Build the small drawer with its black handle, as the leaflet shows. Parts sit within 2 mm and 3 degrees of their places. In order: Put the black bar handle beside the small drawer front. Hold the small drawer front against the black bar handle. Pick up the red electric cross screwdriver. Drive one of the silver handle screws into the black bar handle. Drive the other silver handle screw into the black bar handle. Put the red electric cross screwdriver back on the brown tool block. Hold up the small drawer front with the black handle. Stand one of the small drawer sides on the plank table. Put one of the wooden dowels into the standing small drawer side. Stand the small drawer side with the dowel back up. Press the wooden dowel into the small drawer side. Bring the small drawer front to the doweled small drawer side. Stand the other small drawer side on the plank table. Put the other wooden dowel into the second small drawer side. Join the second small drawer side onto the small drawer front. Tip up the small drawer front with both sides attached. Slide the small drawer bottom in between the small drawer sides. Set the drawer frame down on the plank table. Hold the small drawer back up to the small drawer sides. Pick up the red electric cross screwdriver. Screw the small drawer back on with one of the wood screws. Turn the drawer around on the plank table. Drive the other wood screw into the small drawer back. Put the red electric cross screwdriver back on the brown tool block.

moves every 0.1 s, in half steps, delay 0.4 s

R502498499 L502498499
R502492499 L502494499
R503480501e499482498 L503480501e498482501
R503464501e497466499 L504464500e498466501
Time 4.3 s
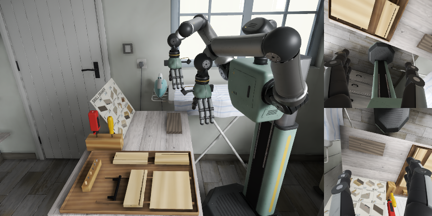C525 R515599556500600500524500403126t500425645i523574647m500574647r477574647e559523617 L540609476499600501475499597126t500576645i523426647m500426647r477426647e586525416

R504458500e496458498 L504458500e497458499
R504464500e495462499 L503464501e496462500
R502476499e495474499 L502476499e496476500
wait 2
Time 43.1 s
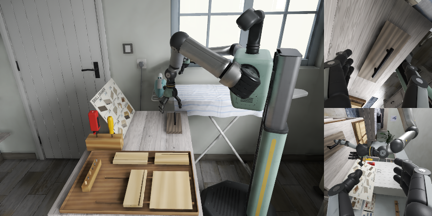C525 R530595636464506407504400492075t500453645i523546647m500545646r477546647e640578678 L512653585501600500595499532120t500570645i523432647m500432647r477432647e521539521

L516502511500528500500
L511502507500520500500
hold
hold
hold
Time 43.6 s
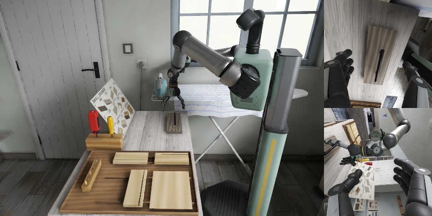C525 R531594638463500407500400500075t500453645i523546647m500545646r477546647e641580678 L517654590500600500600500501120t500570645i523432647m500432647r477432647e525538526

hold
hold
R502498496 L501498497
R501498495
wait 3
L502510496
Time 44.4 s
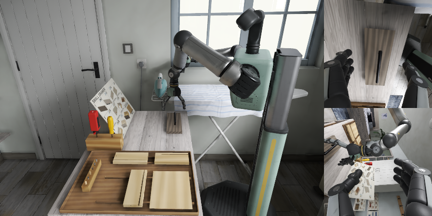C525 R531594638463500407500400500075t500453645i523546647m500545646r477546647e642580678 L517654591501600500600499497120t500570645i523432647m500432647r477432647e526538527

L502524496503502501500
L502538499
L501548497501500502500e487542513
L502552499e480552510
L502548499501500502500
L501544497
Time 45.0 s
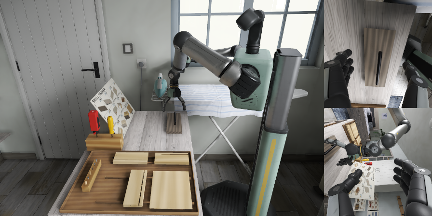C525 R531594638463500407500400500075t500453645i523546647m500545646r477546647e641580678 L517657590500600501600500497120t500570645i523432647m500432647r477432647e524541528

L503538498e490538506
L502526499e488534500
L501514497e492522498
L501506497501500502500e495514499
hold
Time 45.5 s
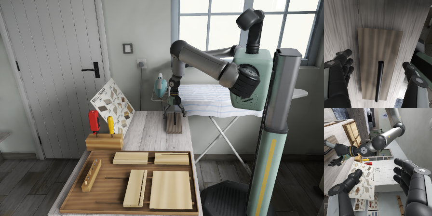C525 R531594638463500407500400500075t500453645i523546647m500545646r477546647e641580678 L517671591499600501600501497120t500570645i523432647m500432647r477432647e521552530

hold
Lt500498500i500501500m500502500r500502500
Lt500495500i500505500m500505500r500505500
Lr500505500
Lt500496500i500504500m500504500r500505500
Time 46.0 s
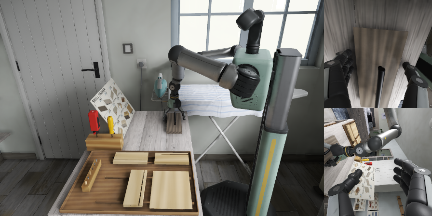C525 R531594638463500407500400500075t500453645i523546647m500545646r477546647e642580678 L517674591499600501600501497120t500570645i523432647m500432647r477432647e519555530

Li500504500m500504500r500505500
Lt500497500i500504500m500504500r500505500
Lt500497500i500504500m500505500r500505500
Lt500496500i500504500m500505500r500505500
Lt500496500i500504500m500505500r500505500
Lt500496500i500505500m500505500r500505500
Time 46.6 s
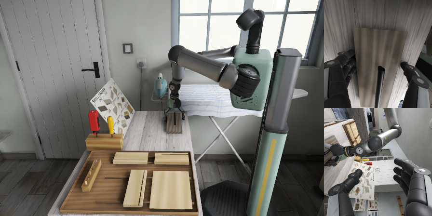C525 R531594638463500407500400500075t500453645i523546647m500545646r477546647e641580678 L517674591499600501600501497106t500565645i523439647m500440647r477441647e519555530

Lt500496500i500505500m500505500r500499500
Lt500496500i500505500m500499500
Lt500495500i500505500r500498500
Lt500494500i500503500m500505500r500505500
Lt500478500i500511500m500513500r500513500
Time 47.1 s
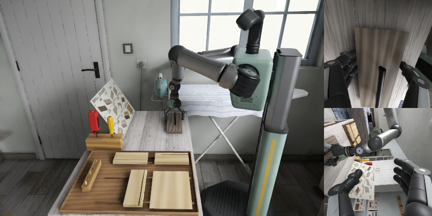C525 R531594638463500407500400500075t500453645i523546647m500545646r477546647e641580678 L517674591499600501600501497097t500560645i523445647m500446647r477446646e519555530

Lt500463497i500520500m500521500r500520500
Lt500459495i500523499m500522499r500521500
Lt500457494i500525499m500524499r500523499
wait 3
L501496497
L501492497497500499500
L501488497496500500500
L502484496494500501500
L502478496
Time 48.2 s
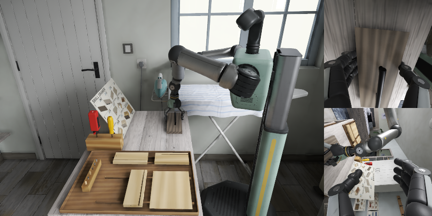C525 R531594638463500407500400500075t500453645i523546647m500545646r477546647e641580678 L517674591499600501600501497090t500556645i523448647m500448646r477448646e519555530

L501474497496500500500
L501466497495500499500
L501462497
L498458492498496501500
L495458487498492501500
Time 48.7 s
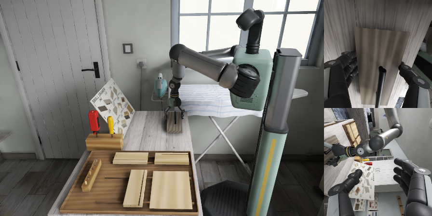C525 R531594638463500407500400500075t500453645i523546647m500545646r477546647e642580678 L517671591499600498600501497090t500556645i523448646m500448646r477448647e521553531

L488460479500486500500
L481466472499480498500
L476468468499476498500
L474470464500474500500
L475470462500472500500
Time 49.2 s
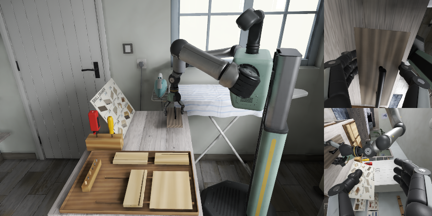C525 R531594638463500407500400500075t500453645i523546647m500545646r477546647e642580678 L516661589499600496600501501090t500556645i523448646m500448646r477448647e521546527

L473470463500472500500
L473470463498474501500
L473470463497474499500
L476470463499472498500
L475468462500472500500
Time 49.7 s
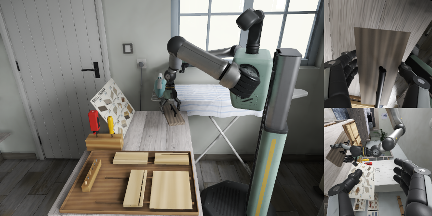C525 R531594638463500407500400500075t500453645i523546647m500545646r477546647e642580678 L509653580501600497597500525090t500556645i523448646m500448646r477448647e516542516

L473468463500474500500
L473468463499472498500
L474470464499472498500
L474470464499474498500
L475470462497474499500
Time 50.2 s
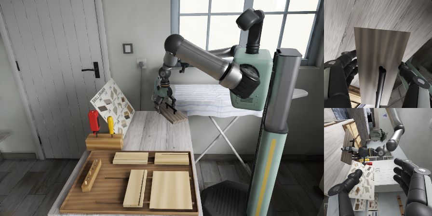C525 R531594638463500407500400500075t500453645i523546647m500545646r477546647e642580678 L501645570501600497587500550090t500556645i523448646m500448646r477448647e514539504

L473470463497472499500
L473470463499472498500
L474470464499472498500
L476470463497474499500
L473470463497474499500
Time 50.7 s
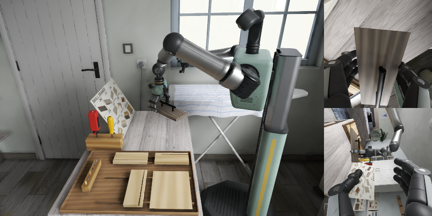C525 R531594638463500407500400500075t500453645i523546647m500545646r477546647e642580678 L493638561503600498571500571090t500556645i523448646m500448646r477448647e513536495

L473470463499472498500
L474470464499472498500
L480474470499480498500
L487482478499486498500
L496490489500492500500
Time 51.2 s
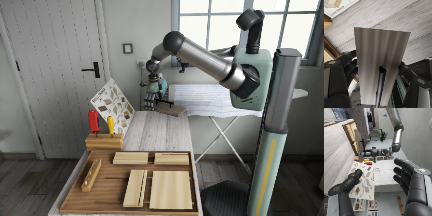C525 R531594638463500407500400500075t500453645i523546647m500545646r477546647e642580678 L485631551504600498550500587090t500556645i523448646m500448646r477448647e513534487

hold
L502496496499500498500
hold
hold
R495506480 L498500497499500503500
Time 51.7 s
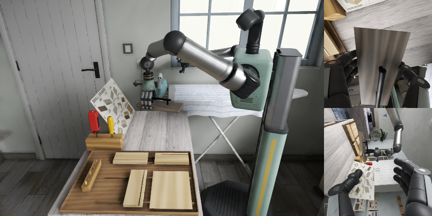C525 R531594638463500407500400500075t500453645i523546647m500545646r477546647e642580678 L481626546505600499536499593090t500556645i523448646m500448646r477448647e513533483

R486514457 L495500499
R477524435 L496500498
R471532421 L501498497500500500500
R469536414e454510502 L502498496
R470536411e449510500
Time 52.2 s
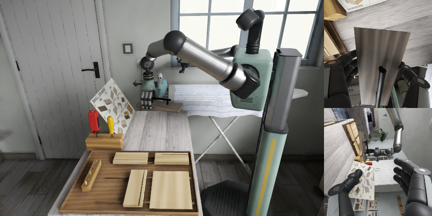C525 R530595635463500407500400500075t500453645i523546647m500545646r477546647e640580678 L480626546504600498536500593090t500556645i523448646m500448646r477448647e513533484

R471534413e445512498
R471536413e445514498
R471536413e438518493
R469534414e437520491
R469536414e434526488
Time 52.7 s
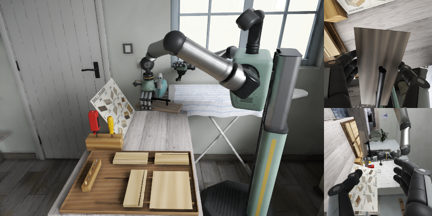C525 R521605613463500407500400500075t500453645i523546647m500545646r477546647e629583678 L480627546503600498536501593090t500556645i523448646m500448646r477448647e513534484

R469536414e432526485
R471536413e429528479
R470534415e430526477
R473530420e435528474
R475520427e441526472
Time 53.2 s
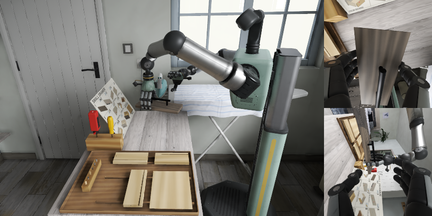C525 R513614592463500407500400500075t500453645i523546647m500545646r477546647e616587677 L480627546503600498536501593090t500556645i523448646m500448646r477448647e513533484

R476512433e447520474
R479506438e449514473
R480502444e458512476
R483498449e458512474
R487498459e465510477
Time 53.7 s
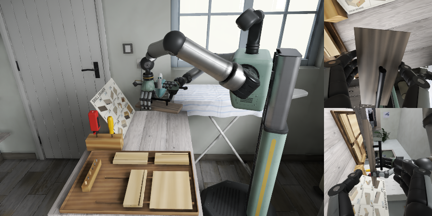C525 R503624568463500407500400500075t500453645i523546647m500545646r477546647e595595669 L480627546503600498536501593090t500556645i523448646m500448646r477448647e513533484

R491498470e475508482
R497498483e488504491
Re491502493
R502498499498500501500
hold
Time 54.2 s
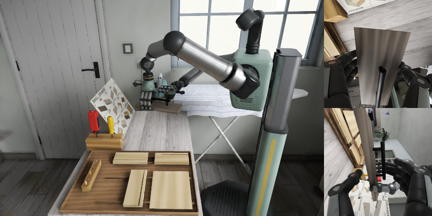C525 R498624554463500407500400500075t500453645i523546647m500545646r477546647e586598663 L480627546503600498536501593090t500556645i523448646m500448646r477448647e513533484

hold
hold
hold
R503500501
R504500502 L504496500
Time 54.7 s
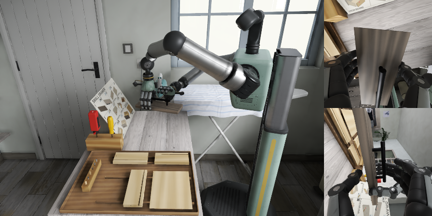C525 R497624553463499407500400500075t500453645i523546647m500545646r477546647e585598663 L480627546503600498536500593090t500556645i523448646m500448646r477448647e513533484

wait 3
R499498491
R494498483
R492498475502500499500
R489500469
R489498469
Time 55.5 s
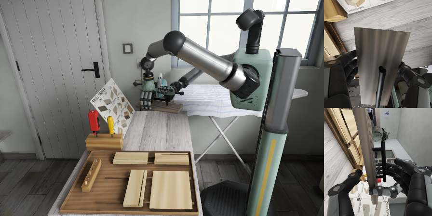C525 R498625553463499407500400501075t500453645i523546647m500545646r477546647e585598663 L480627546503600498536500593090t500556645i523448646m500448646r477448647e513533484

R492500475
R496498481
R499498487
hold
hold
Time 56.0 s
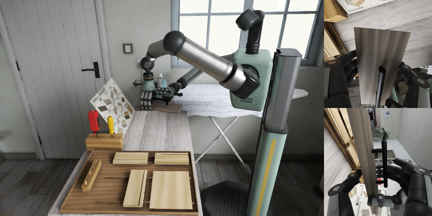C525 R495625547463500407500400500075t500453645i523546647m500545646r477546647e581599659 L480627546503600498536500593090t500556645i523448646m500448646r477448647e513533484

Rt500502500i500498500m500498500r500498500
R502498499t500505500i500495500m500494500r500495500
Rt500505500i500495500
Rt500505500i500495500m500495500r500495500
Rt500505500i500495500m500495500r500495500
Rt500505500i500495500m500495500r500495500
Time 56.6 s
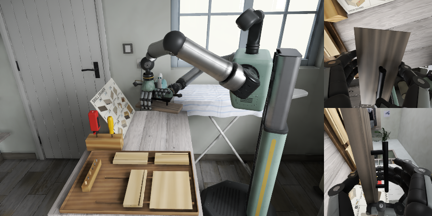C525 R494625544463500407500400500074t500453645i523545646m500544646r477545647e579600658 L480627546503600498536500593090t500556645i523448646m500448646r477448647e513533484

Rt500505500i500495500m500495500r500495500
Rt500505500i500495500m500495500r500495500
Rt500505500i500495500m500495500r500495500
Rt500505500i500495500m500495500r500495500
Rt500499500i500495500m500499500r500495500
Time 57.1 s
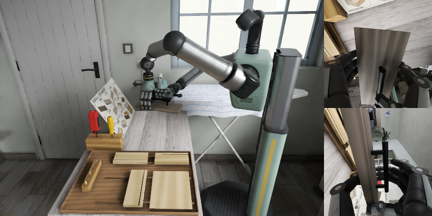C525 R494625544463500407500400500058t500460645i523537647m500536646r477537647e579600658 L480627546503600498536500593090t500556645i523448646m500448646r477448647e513533484

Rt500501500i500499500r500499500
Rt500506499i500499500m500498500r500498500
Rt500513498i500497499m500495499r500496499
Rt500518496i500493498m500492498r500492498 L502496499
Rt500517496i500492498m500491498
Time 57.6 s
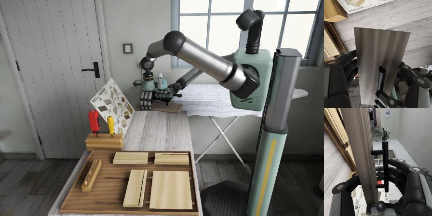C525 R494625544463500407500400500052t500463645i523532647m500532646r477532647e579600658 L480627546503600498536500593090t500556645i523448646m500448646r477448647e513533484

Rt500517496i500491498m500490498r500491498
Rt500517496m500491499
hold
Ri500491499
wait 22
Ri500491498
hold
hold
Rm500491498
hold
hold
hold
hold
hold
hold
hold
Rt500527492i500486497m500486497r500486497
Rt500536486i500481495m500480495r500480495
Rt500537486i500480495
Rt500537485m500479494r500479494
Ri500479495r500479495
hold
hold
L503500498500500500500t500478500i500512500m500512500r500511500
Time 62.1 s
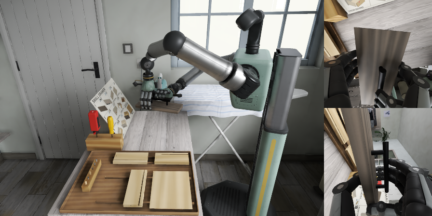C525 R494625544463500407500400500047t500466644i523531646m500531646r477531647e579600658 L480627546503600498536500593090t500556645i523448646m500448647r477448647e513533484

Lt500501500i500500501m500500501r500500501
L502498499i500499500m500499500r500499500
hold
Lt500499500i500499500m500499500r500499500
Lt500501500r500499500
Lt500504500i500495500m500495500r500495500
Lt500507500i500493500m500493500r500493500
Lt500508500i500490500m500490500r500490500
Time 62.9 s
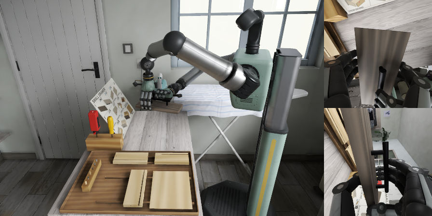C525 R494625544463500407500400500047t500466644i523531646m500531646r477531647e579600658 L480627546503600498536500593095t500559645i523446647m500446647r477446647e513534484

Lt500508500i500489500m500489500r500489500
Li500493500m500493500r500493500
hold
hold
hold
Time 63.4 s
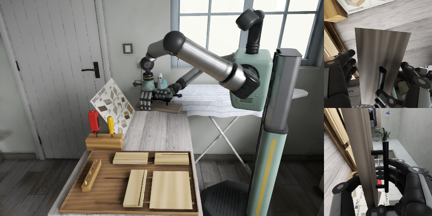C525 R494625544463500407500400500047t500466644i523531646m500531646r477531647e579600658 L480627546503600498536500593114t500567645i523435647m500435647r477435647e513534484

L503490498
L503476498
L502458499
L503442501
L503434501
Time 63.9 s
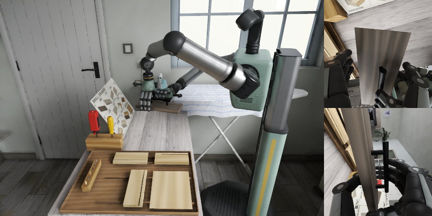C525 R494625544463500407500400500047t500466644i523531646m500531646r477531647e579600658 L480626546503600498536500593120t500570645i523432647m500432647r477432647e513533484

Rt500537486 L503430501
L502438499e524468516
L502452499e524472516
Ri500480494 L502470499e515482514
Le506494510
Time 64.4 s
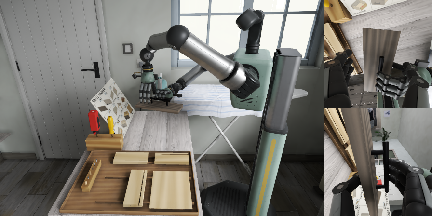C525 R494625544463500407500400500047t500466644i523531646m500531646r477531647e579600658 L480613546503600498536500593121t500570645i523432647m500432647r477432647e517528484

L502496499
hold
L503498498
hold
hold
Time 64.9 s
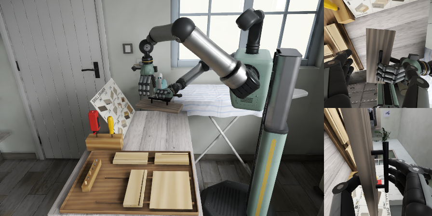C525 R494625544463500407500400500047t500466644i523531646m500531646r477531647e579600658 L480604546504600498536500593121t500570645i523432647m500432647r477432647e522521486

hold
hold
hold
hold
hold
hold
hold
hold
hold
hold
hold
hold
hold
hold
hold
hold
hold
hold
hold
hold
hold
hold
hold
hold
hold
hold
Rr500479494
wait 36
L502480499500498500500t500497500i500502500m500502500r500502500
L502460499502496499500t500493500i500505500m500505500r500505500
L502452499504492495500t500491500i500508500m500508500r500508500e517482513
R504496500501500502500 L501460497507484491500t500490500i500510500m500510500r500510500e516484511
R510494508502500508500 L498478497509476488500t500492500i500510500m500510500r500510500
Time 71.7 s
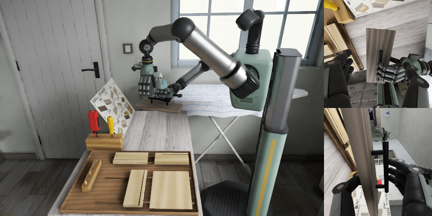C525 R494625544463500407500400500047t500466644i523531646m500531646r477531647e579600658 L480604546504600498536500593120t500570645i523432647m500432647r477432647e522521486

R516490519507500515500 L498496497510472485500t500493500i500511500m500511500r500511500
R522488529510502524500e521476523 L498506497511470484500t500494500i500511500m500511500r500511500
R529484536512502532500 L498508497513470483500t500494500i500511500m500511500r500511500
R533482539514502536500 L500506496513470483500t500493500i500511500m500511500r500511500
R534482538513502534500 L500504496511470484500t500492500i500510500m500510500r500510500
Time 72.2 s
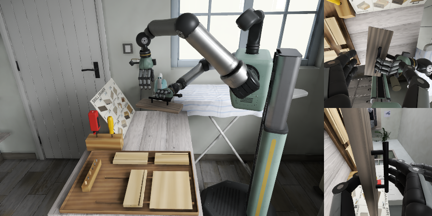C525 R494624545463500407502400499047t500466644i523531646m500531646r477531647e579600658 L480595546510599504524494597098t500559645i523443647m500443647r477443647e525518486

R534482538513502534500 L498504497511470484500t500491500i500505500m500505500r500505500e484522473
R533482539513502534500 L497506495510470482500t500490500i500503500m500503500r500503500
R531482540513502534500 L496506493509470480500t500495500i500501500m500501500r500500499
R534486540515502533500 L495506491508470479500t500493499i500506499m500506499r500506499
R534484540516502535500 L495506491505472478500t500499500i500501500m500501500r500501500
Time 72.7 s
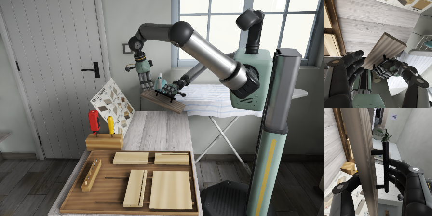C525 R503621556460500408533407485047t500466644i523531646m500531646r477531647e591592668 L478597546523595521491481598070t500549645i523461647m500461647r477461647e518526476

R531482540516502535500 L494506490505472478500t500497500
R531482540515502533500i500479494 L494506490505472478500t500498500
R533482539515502533500e547480516 L494506490505472478500m500499500
R533482539515504533500e545480513 L494506490505472478500t500498500e492522479
R533482539515502533500 L495506487504472476500
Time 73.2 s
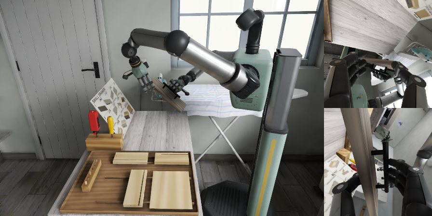C525 R511617567458501409560426472047t500466644i523531646m500531646r477531647e604587674 L476598544534587535460479589059t500541645i523464647m500464647r477464646e513534469

R534484538515502533500 L495504487504472476500
R531484540516502535500 L493504488504472476500
R531482540516502535500 L491506485502474476500
R531482540517502532500 L490506483502474476500
R533484539517502532500 L488506484501474474500e495524487
